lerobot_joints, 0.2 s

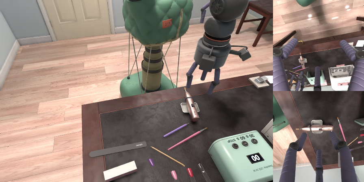R joints 8 46 18 58 -24 57 92, 660 -278 133, 0 0 -100, 100 5 0, 62. L joints -28 36 17 91 -24 49 46, 492 -57 207, 0 0 -100, 0 100 0, 102. Torso joints 228. Camera 916 -652 514, -62 34 -71, 49 87 -1
{"right_j1.pos": 8.3, "right_j2.pos": 46.2, "right_j3.pos": 17.8, "right_j4.pos": 58.3, "right_j5.pos": -24.1, "right_j6.pos": 56.8, "right_j7.pos": 91.7, "right_grip.pos": 61, "left_j1.pos": -28.2, "left_j2.pos": 36.2, "left_j3.pos": 16.5, "left_j4.pos": 90.5, "left_j5.pos": -23.7, "left_j6.pos": 49.0, "left_j7.pos": 45.8, "left_grip.pos": 100, "t1.pos": 227.6}

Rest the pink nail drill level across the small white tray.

{"done": true}
